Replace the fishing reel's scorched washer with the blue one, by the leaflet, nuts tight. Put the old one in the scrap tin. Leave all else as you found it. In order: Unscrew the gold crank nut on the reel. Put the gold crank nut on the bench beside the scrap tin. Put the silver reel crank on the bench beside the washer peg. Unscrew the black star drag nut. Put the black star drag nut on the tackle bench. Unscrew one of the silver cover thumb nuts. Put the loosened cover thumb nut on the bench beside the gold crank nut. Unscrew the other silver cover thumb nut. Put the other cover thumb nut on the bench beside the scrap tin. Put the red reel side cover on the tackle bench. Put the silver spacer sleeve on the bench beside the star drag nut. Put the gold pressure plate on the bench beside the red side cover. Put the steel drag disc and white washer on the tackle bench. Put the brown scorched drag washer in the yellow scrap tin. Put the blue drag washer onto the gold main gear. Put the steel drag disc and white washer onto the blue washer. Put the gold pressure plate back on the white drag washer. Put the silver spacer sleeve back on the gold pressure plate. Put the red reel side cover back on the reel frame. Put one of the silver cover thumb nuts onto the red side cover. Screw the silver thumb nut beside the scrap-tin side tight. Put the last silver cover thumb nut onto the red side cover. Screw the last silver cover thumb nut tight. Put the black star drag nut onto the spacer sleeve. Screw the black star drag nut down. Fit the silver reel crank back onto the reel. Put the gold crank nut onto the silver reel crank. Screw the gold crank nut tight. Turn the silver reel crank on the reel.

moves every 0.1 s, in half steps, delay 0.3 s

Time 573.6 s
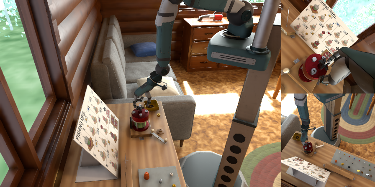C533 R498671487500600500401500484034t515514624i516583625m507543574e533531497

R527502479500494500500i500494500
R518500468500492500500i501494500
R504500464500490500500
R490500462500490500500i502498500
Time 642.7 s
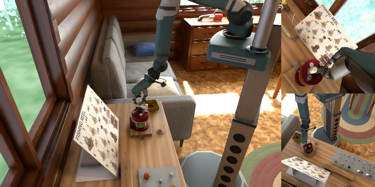C533 R494664483499600505404500474006t515532624i516561625m507545563e536524495

R500502500
R500504500
R500504500
R500504500
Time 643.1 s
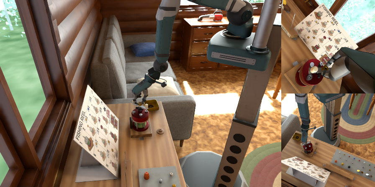C533 R494664483499600505404500474006t515532624i516561625m507545563e536525495

hold
hold
hold
Rt500505499i501494499
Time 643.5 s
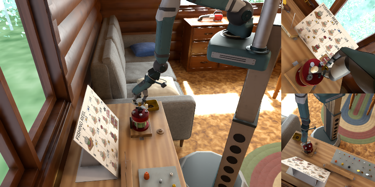C533 R494665483499600505404500474006t515532624i516561625m507545563e536525495

Rt501500500i500499500
Rt500498500i500502500
Rt500498500
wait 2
R500500500503496500500
R500500500507488502500
R500500500511484504500
R502500499512482506500i500501500m500500502
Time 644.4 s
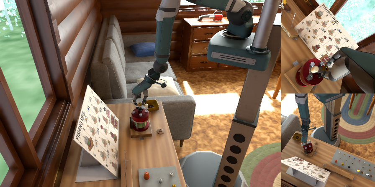C533 R494665483499600505404500473009t515529624i516563625m507545563e536526495

R503502495512482506500t500499500m500501503
R506502488512480506500i500502500m500500504
R508502484512480506500m499500504
R509502483512478506500m499499507
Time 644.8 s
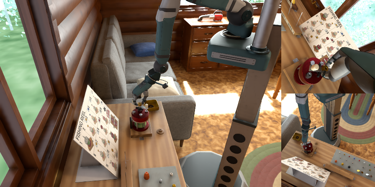C533 R494665483494599512407499462010t515529624i516563625m507544564e536526494

R518500491510484503500t500499500
R531500504504492502500m500499504
R523500513501500502500m500500502
R493500521500506500500
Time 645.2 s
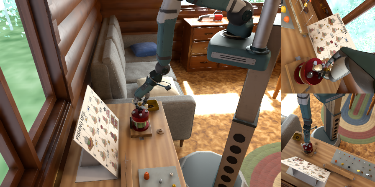C533 R496666481488597519414500449011t515529624i516565625m506544571e536526491

R475500530500508500500i499500500m500500501
R480500546500512500500
R477500536i499496500
R453500501500502500500i500494499
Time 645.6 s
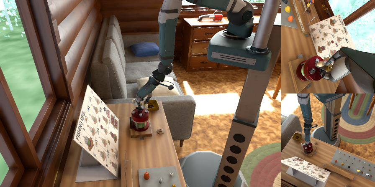C533 R498666483488597520414500449013t515528624i516568626m506544574e536526492

R455500472500496500500i500498500
R493500465500494500500
R520498464500492500500i500501500
R521498458500490500500
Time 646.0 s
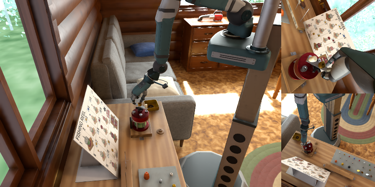C533 R490666486488597521412500452011t515528624i515565625m506543574e535527495

R525498470500492500500t508505500
R545498503500500500500t509510500
R542500528500504500500t506510499
R507500535500508500500t500502500
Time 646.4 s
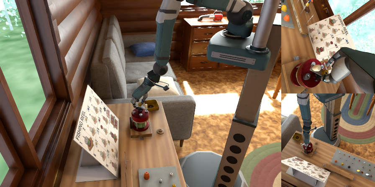C533 R493666479488597520415500447020t511519625i515566625m506543574e536527491

R480500536500510500500t498499500
R480500546500512500500i499498500
R476502534i500495499
R454500500500502500500i500494499
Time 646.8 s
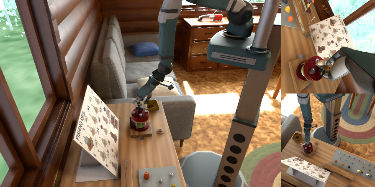C533 R498666483488597520414500449012t517530624i516569626m506543574e536526492

R458498472500496500500i500498500
R493500465500492500500
R519500465500490500500i500501500
R519498460500490500500
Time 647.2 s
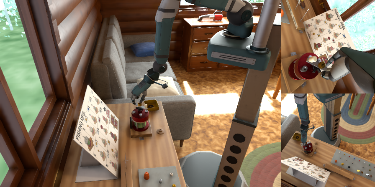C533 R490666486489597520412500452011t516528624i515565625m506543574e535527495

R525498470t507505500
R546498500t508510499
R541500526500504500500t505510498
R507500535500508500500t501502499
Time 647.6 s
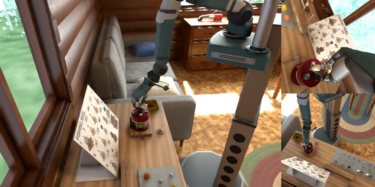C533 R493666479488597520415500447020t511519625i515566625m506543574e536527491

R481500538500510500500t499499500
R482502545500512500500t498498501
R477502533i499495499
R454500500500502500500t499499500i500495499
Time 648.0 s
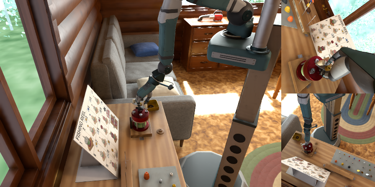C533 R498665483488597520414500449011t517530624i516569626m506543574e536526492

R456498473500496500500
R494500467500492500500i500499500
R520500467500490500500i500501500
R519498460500490500500
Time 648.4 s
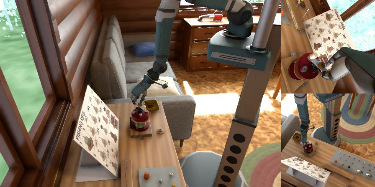C533 R490666486489597520412500453012t515528624i515566625m506543574e535527495

R524498469500492500500t506505500
R546498500498498501500t508510499
R541500526500504500500t505510499
R507500535500508500500t500502500
